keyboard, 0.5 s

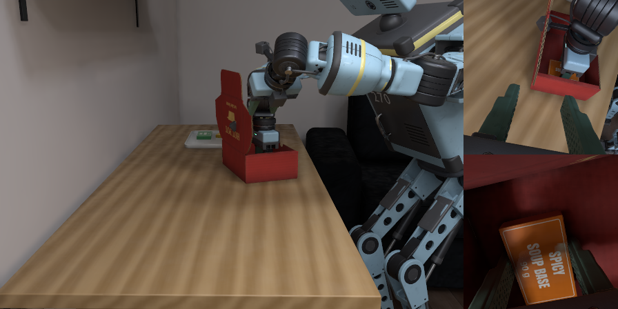R 89 387 1376, 0 100 1, -31 -1 95, 55. L 74 179 1180, -23 64 73, 95 -1 30, 45. Base. Camera 404, 0 24 97, 100 1 0

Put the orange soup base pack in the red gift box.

R> r3 z13
